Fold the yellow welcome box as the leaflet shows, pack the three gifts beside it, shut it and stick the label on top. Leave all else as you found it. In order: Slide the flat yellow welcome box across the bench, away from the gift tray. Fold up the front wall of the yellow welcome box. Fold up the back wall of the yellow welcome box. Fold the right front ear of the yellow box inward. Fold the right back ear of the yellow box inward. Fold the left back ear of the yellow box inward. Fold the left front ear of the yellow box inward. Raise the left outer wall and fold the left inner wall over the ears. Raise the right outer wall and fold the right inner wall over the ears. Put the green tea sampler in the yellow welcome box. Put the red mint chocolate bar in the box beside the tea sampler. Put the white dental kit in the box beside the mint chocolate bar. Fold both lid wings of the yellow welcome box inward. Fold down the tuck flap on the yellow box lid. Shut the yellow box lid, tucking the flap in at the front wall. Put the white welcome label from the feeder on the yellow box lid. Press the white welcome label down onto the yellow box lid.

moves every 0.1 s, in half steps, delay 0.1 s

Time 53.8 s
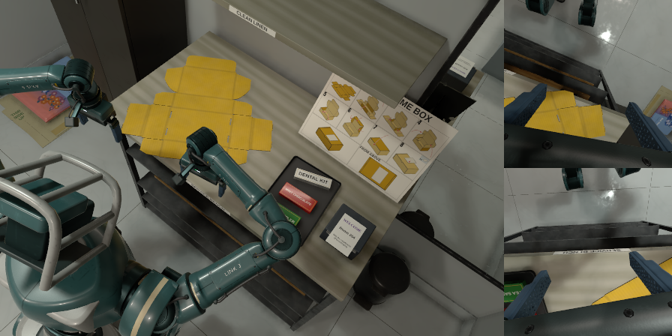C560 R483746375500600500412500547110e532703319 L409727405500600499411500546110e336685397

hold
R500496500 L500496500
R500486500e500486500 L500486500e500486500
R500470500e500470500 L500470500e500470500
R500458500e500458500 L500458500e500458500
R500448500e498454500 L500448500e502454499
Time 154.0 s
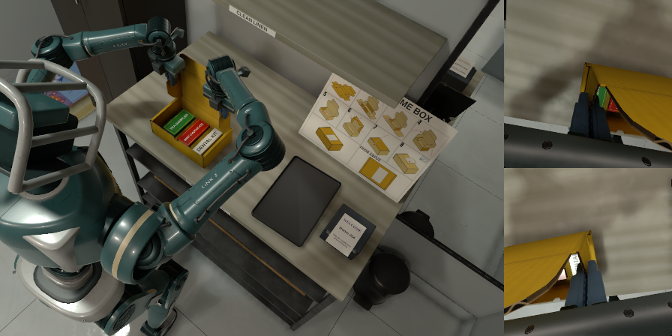C560 R494733430508599510578500438003e515661355 L453733461507599510582500443002e376695446

R488512483525514483500 L485510484523486481500
R487514478528508480500 L480514481528494478500
R487518476530504477500 L480516481530496477500
R488522474530500477500e501488488 L481518483530498477500
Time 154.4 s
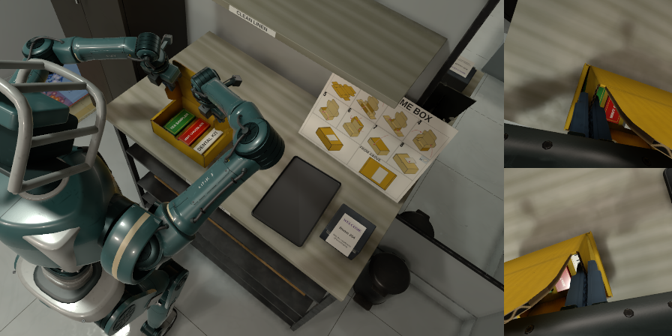C560 R492735428519595525573503432003e514655352 L451735457517595526586498450002e368698447

R490524475528498476500e509508498 L481522483530500477500
R491526477528498476500e511522507 L483524486532502479500
R493528480528498476500e511532515 L483524486532504479500
R493528480527498476500e510542525 L483526486532504479500
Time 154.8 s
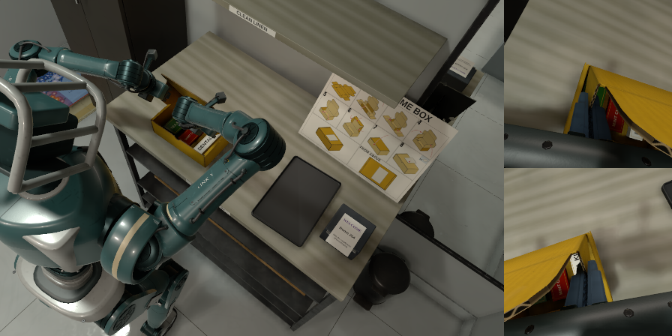C560 R488740423536580548576505435003e515657352 L447740453534581548585496448002e356704446

R494522484521498480500e506538524 L486520488525504483500
hold
hold
R504502499 L498500501500500498500
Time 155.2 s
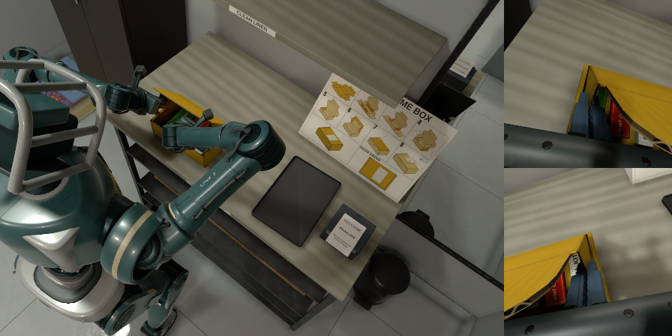C560 R487743420543569558578505437002e515661355 L446743451542570558583496445002e352707446

hold
hold
hold
R501498496500502500540
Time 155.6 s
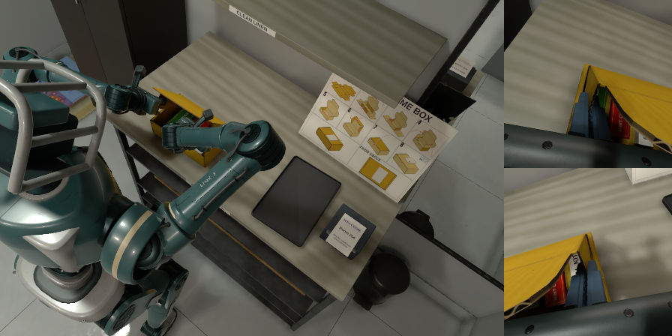C560 R487743420543569558578505437002e515662355 L445743451542570558583496445002e352707446

R498492491500502500540
R491474479500502502540
R487458470499502506540
R504458460497506522540
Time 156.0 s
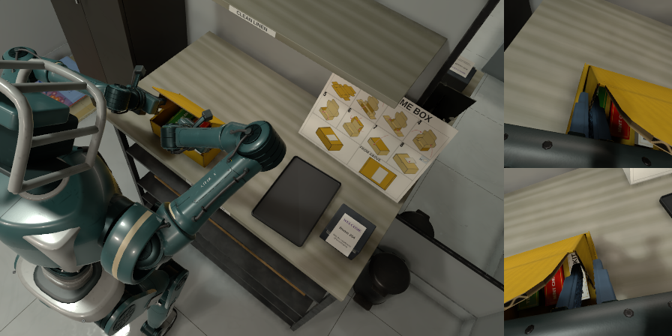C560 R486739417543570558577505436025e516659351 L445743451542570558584496445002e352707445

R527470455497512538540
R546482456495518552540e569520371
R551492459495522563534e562536365
R540498471494524566500
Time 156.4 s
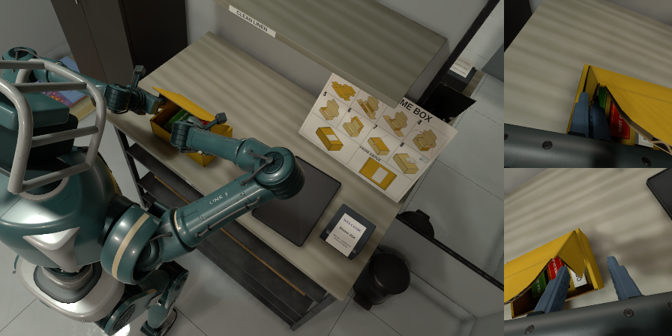C560 R492734408525581552566525429061e529662327 L445743451542570558583496445002e352707445

R527502482494524568500
R515506489494522566500
R510506492495522565500
R508506494495522565500
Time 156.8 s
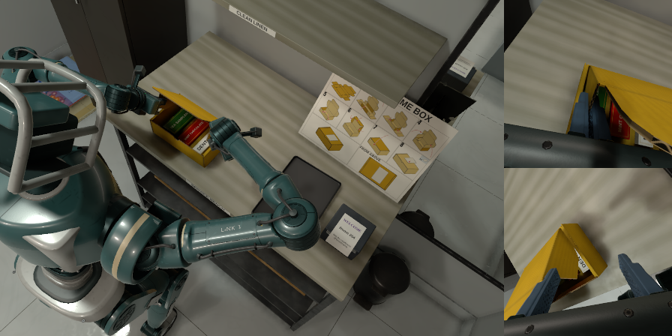C560 R497734405491588547535547419082e535673311 L445743451542570558583496445002e352707445

R506508499498522567500
R502512511509518566500
R497516522519516564500
R492520531526514562500
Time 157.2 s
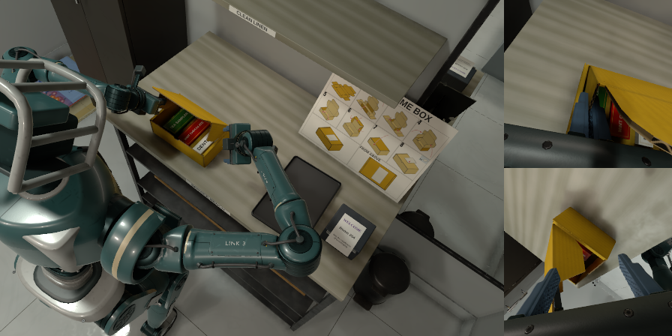C560 R498736406458574553498557418082e537685304 L445743451542570558583496445002e352707445

R489520536531514559500
R483520543532514555500
R476518548527514548500
R470518548517508531500
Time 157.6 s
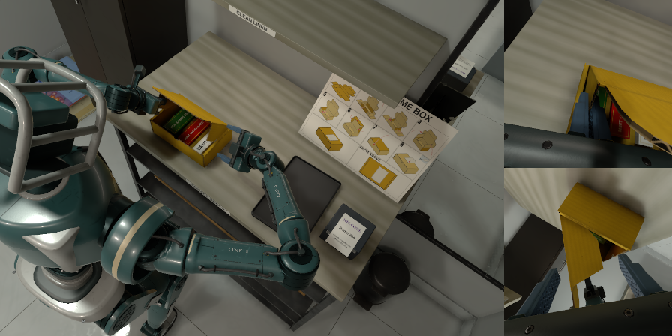C560 R495740414440540570464565433082e537700304 L445743451542570558583496445002e352707445

R464518545509504515500
R463516542
R466514537
R478510523
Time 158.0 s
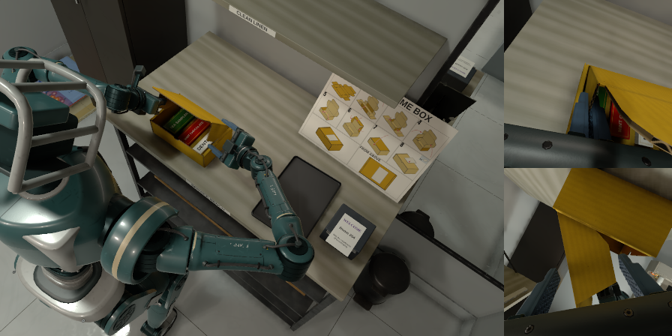C560 R488743424439529574455564438082e537706314 L445743451542570558583496445002e352707445

hold
R500500500
hold
R500498500500500500478
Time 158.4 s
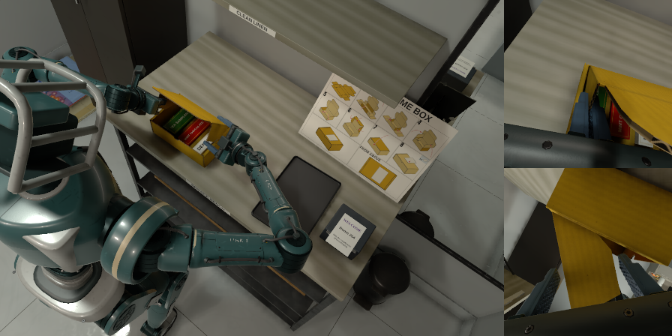C560 R486744426439529574455564438082e537706315 L445743451542570558583496445002e352707445

R500500500
hold
hold
hold
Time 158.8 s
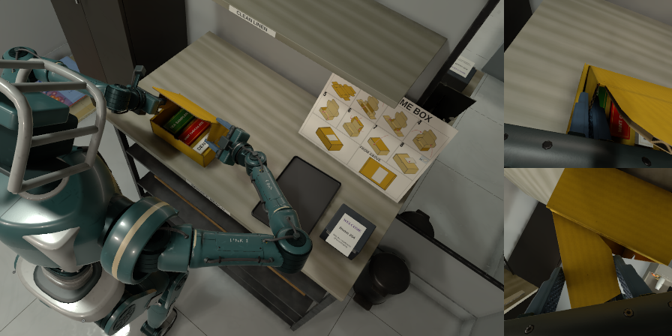C560 R486744426439529574455564438063e537706315 L445743451542570558584496445002e352707445

hold
R500500500500500500496
hold
hold
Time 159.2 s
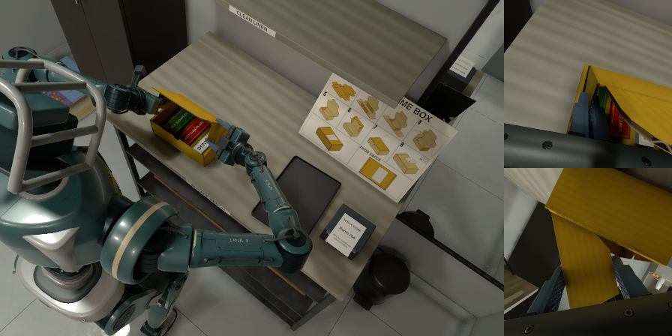C560 R486744426439529574455564438063e537706315 L445743451542570558584496445002e352707445

hold
hold
L499496498500500498540
L496488493500500498540
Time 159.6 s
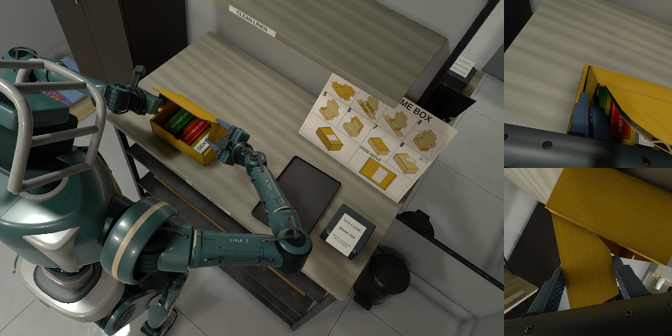C560 R486744426439529574455564438063e537706315 L445743451542570558584496445002e352707445

L484472482500500500540
R498500500502500500500 L473456477500500502536
L454448495501508506500
L444450519503520513500
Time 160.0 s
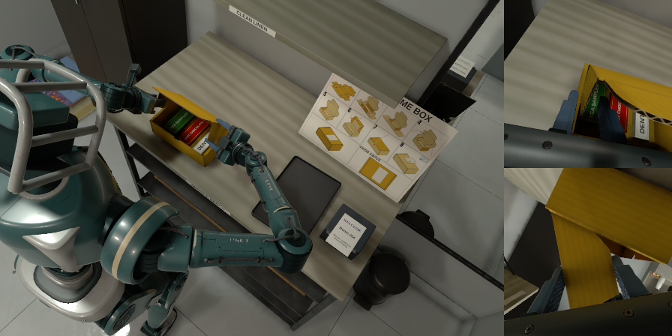C560 R486744426439529574455564438063e537707315 L441737448542570558583497445037e348703445

R500500500 L450452535505534524500
L473454535505546530500
L495452528506554536500
L510450519507558539500e508454502
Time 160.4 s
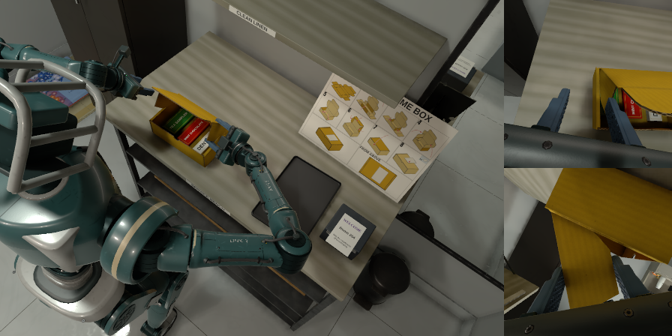C560 R486744426439529574455564438063e537707315 L433727454543576549565511425051e336695443

L518450513507560539500e525454506
L520452511507560539500
L528458505507560539500
L538470497507560539500
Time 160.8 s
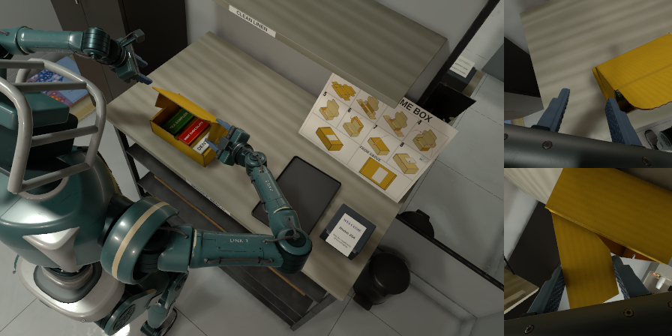C560 R486744425439529574455564438063e537707315 L436716457538586535522528407051e344686445

L555482487507560541500
L567496479507558539500
L574502475506558536500
L575504471506556534500
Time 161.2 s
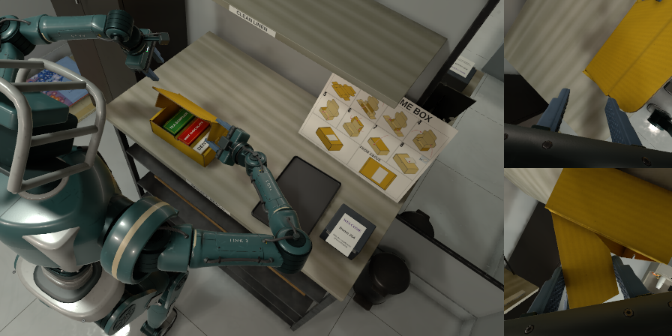C560 R486744426439529574455564438063e537706315 L448713453525594524472531409051e365680446

L572512460506542526500
L566522448504526517500
L541524450
L512524458
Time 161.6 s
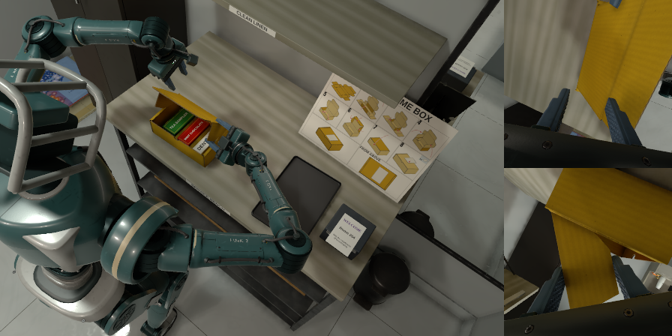C560 R486744426439529574455564438063e537706315 L463716444514597521444525421051e382678442

L492526467500500498500
L486530474
L488538483
L493544488
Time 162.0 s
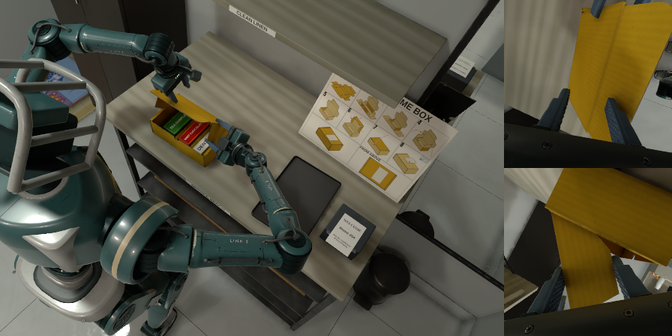C560 R486744425439528574456565438063e537707315 L461721438515596522444527421050e381681443

L499550498
L504552507
L510548517500500500500
L513542522
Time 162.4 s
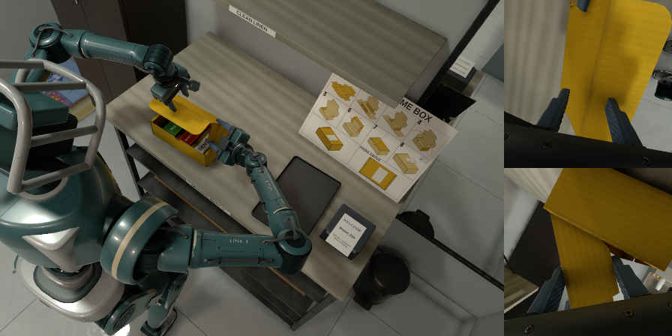C560 R486744426439529574455565438063e537707315 L461729437514597521444525421051e381685444

L510530517
L504518509
hold
hold
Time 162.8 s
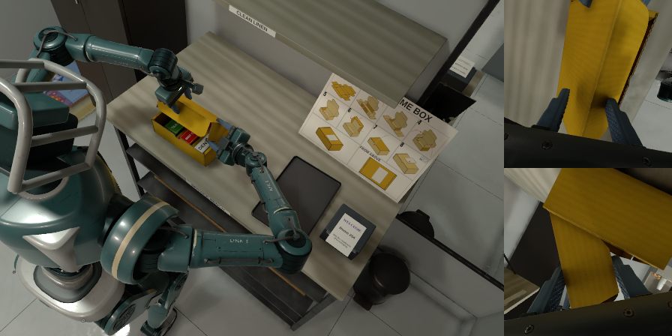C560 R486744426439528574455565439063e537707315 L463733440514597520444525421051e382686444

L501510504503500497480
L503514505505500495500
L502516507507500496500
L502514507
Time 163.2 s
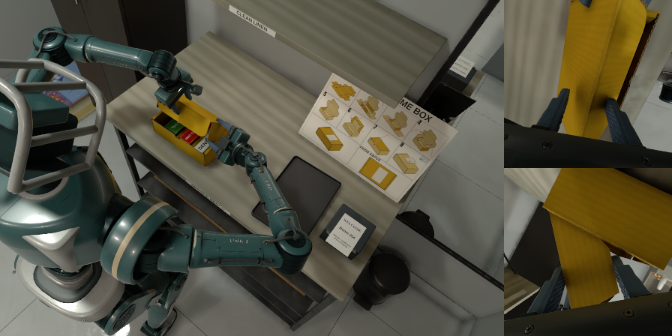C560 R486744426439528574454564439063e537707315 L463734440516596522444527422051e381687444

L502510507505498497500
hold
hold
hold
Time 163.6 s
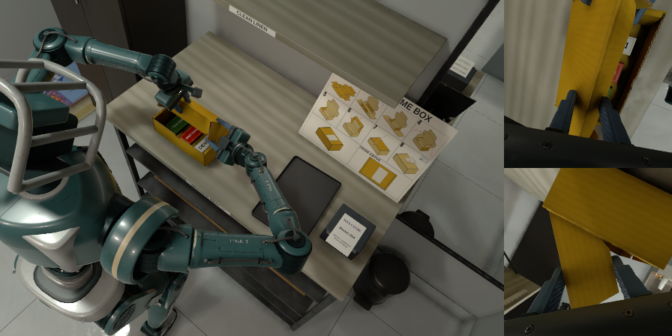C560 R486744426440528575454564439063e537707314 L463735440517595525444530423032e381688444

hold
hold
R504498491498496500515
R513494481
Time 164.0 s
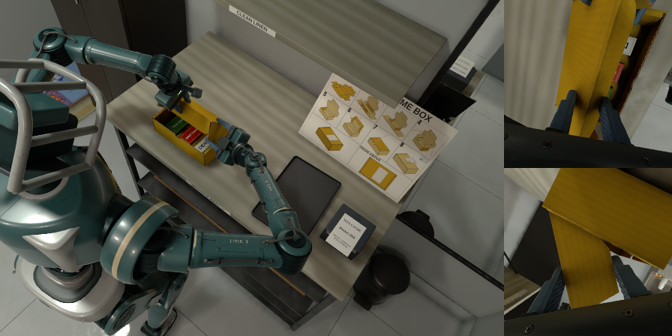C560 R486744426440528575454564439063e537707314 L463735440517595525444530423032e381688444

R529488464499498498500
R542488453499498494500
R557486442500498490500 L498504501500500498497
R572484433501498488500 L498506500503500497496
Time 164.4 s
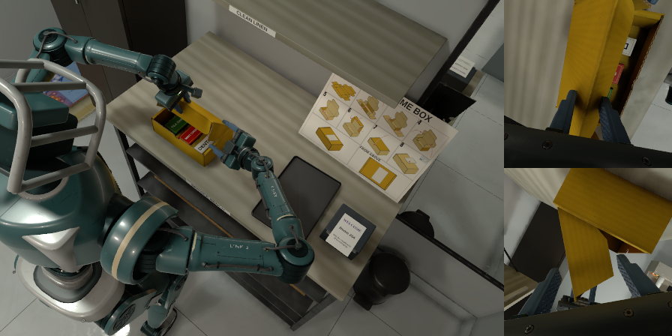C560 R493741418439530574457565438078e537703304 L463736440518595525445530423032e381688444

R582486427502500484500 L493514496510498494509
R586488424503500478500 L490520491517498488500
R568492440502500482500 L492522492517498488500
R533496473500500492500 L495514497510500494500
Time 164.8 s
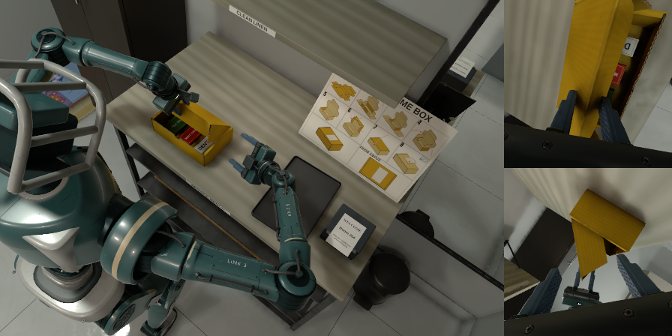C560 R510738402444536574466572439078e534699288 L462738439524591533447541426032e378689445

hold
hold
hold
R500500500 L500500500500500500500
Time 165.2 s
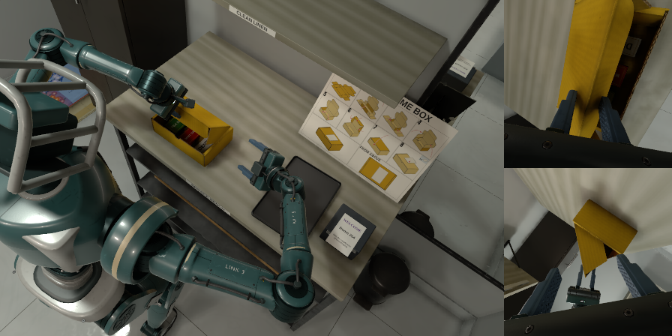C560 R512738401444537574467572439078e534698288 L462739438525590536448544427032e378689445

hold
hold
hold
hold
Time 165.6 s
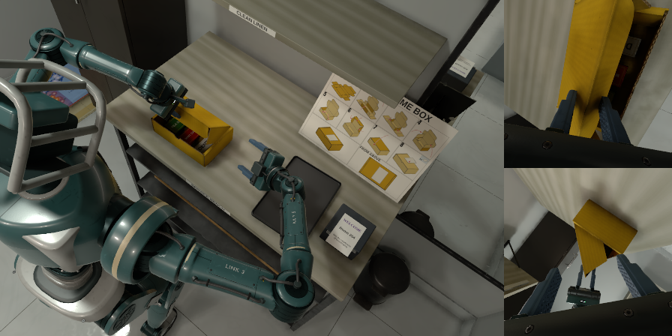C560 R512738401444537574467572439078e534698287 L462739438525590536447544427032e378689445

R536496472500500490500 L497514495510500492500
R572494441503500480500 L492528490523500483500
R591492423504500474500 L489536487528498480500
R590494425502500474500 L490536489528498480500
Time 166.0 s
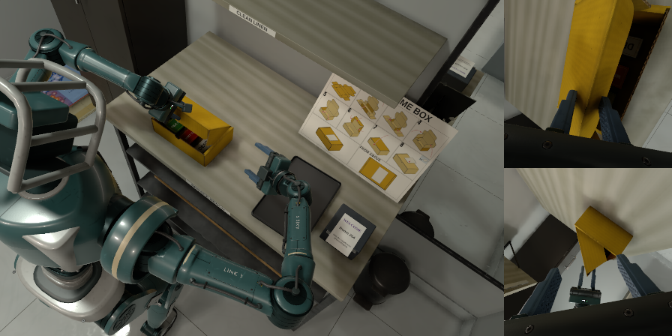C560 R522737393448541575474576440078e531696279 L461742437532583545451555432032e376691446

R589498429502500476500 L492536490528500480500
R582500434501500478500 L494534490525500481500
R552502455501500486500 L496522493515500487500
R518502484
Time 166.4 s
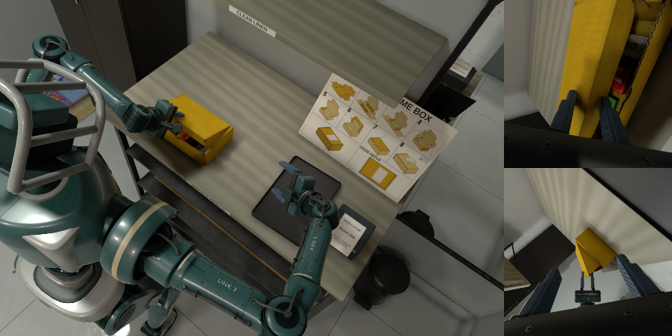C560 R540736378456548576487580442078e527695272 L459748435542568560461573444032e376697445

hold
hold
hold
hold
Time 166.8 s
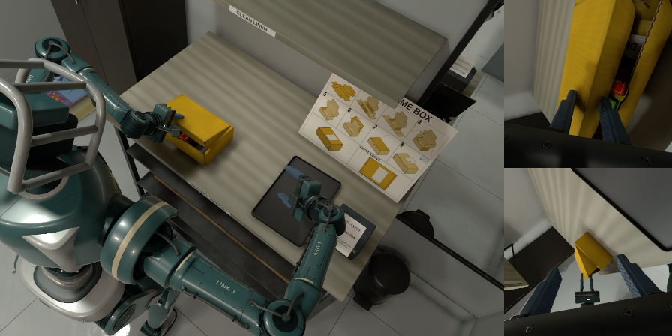C560 R541737378456548576488580442078e527695272 L459749435543568560461574445032e376697445

R536504472500500490500 L495508495487500511518
R572508441501500480500 L492512490472500522500
R591510421502502474500 L492506490465500526500
R588512425504500474500 L494500492463500526500
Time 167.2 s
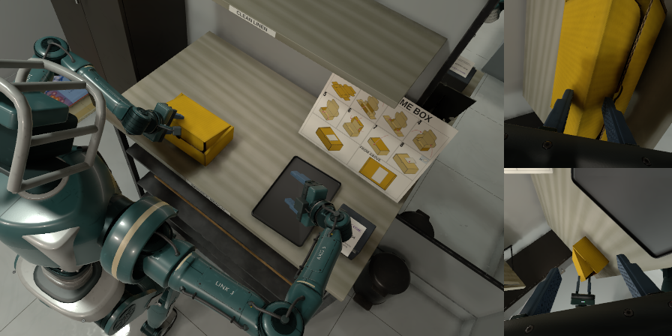C560 R550738370461551576495582442078e525694269 L458750433536579551454562436050e376695446

R590512425502500476500 L495498495463500526500
R590514427502500476500 L495498495463500526500
R590512427502500476500 L496502493465500526500
R581512431501500478500 L494508492465500526500
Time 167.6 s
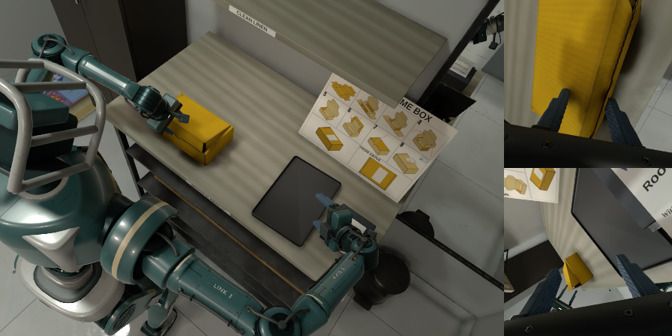C560 R569740354471556578510583444078e525693269 L457749432520594527445534423050e377694445

R552506457501502486500 L494518492463500526500
R520504484 L493526494463500526500
R502500500500500498500 L495530495470500522500
L497528497477500517500
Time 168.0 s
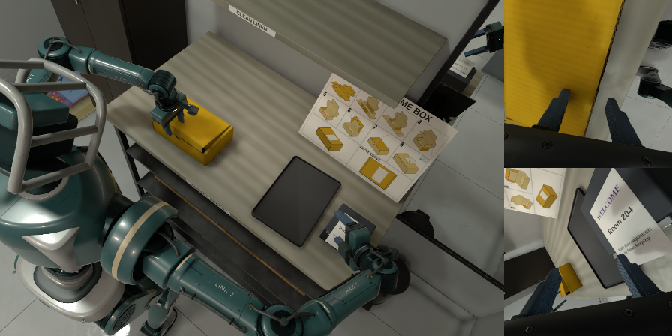C560 R578742347476557579516582445078e526694270 L456752431502600502442502419050e382697444

L498520500
R500500500 L500502500
L503462505
L509426513499500496500
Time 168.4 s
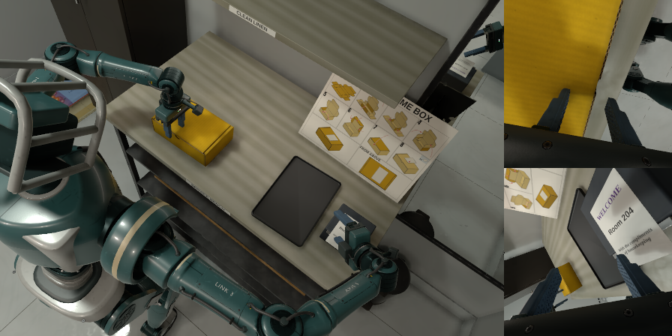C560 R578741347476557579517582445078e526694270 L456754430496600494442493419050e384697444

L524408535497498487500
L539410559493498480500
L552416574492498475500
L553426571492500473500
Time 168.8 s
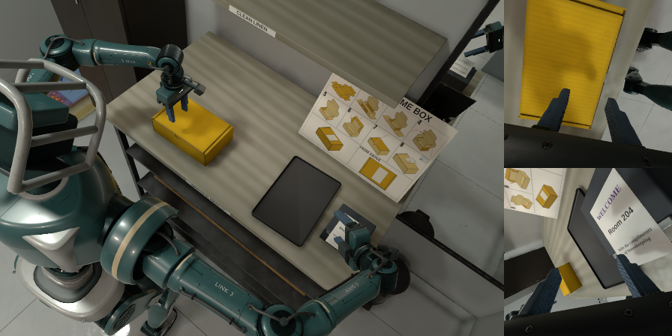C560 R578741347476557579517582445078e526694270 L462736439507599491442496419050e384691443

L534452545496500483500
hold
hold
hold
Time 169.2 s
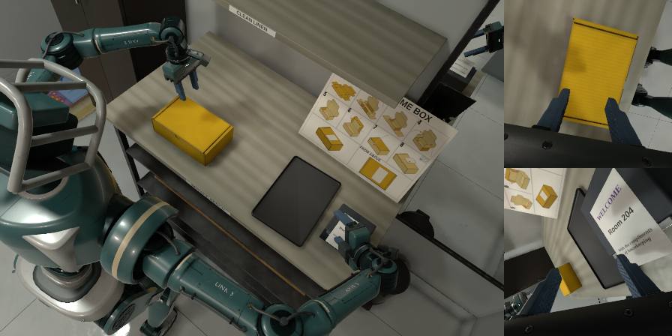C560 R578741347476557579517582445078e526694270 L468727447517598488442500419050e386689443

L500500500
L500500500
B498495496
B495487490
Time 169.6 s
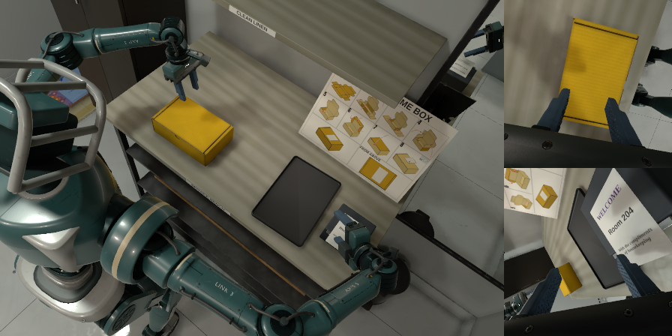C560 R578741347476557579517582445078e526694269 L468727447517598488442500419050e386689442

B491478484
B489473480
B488471478
B489472479
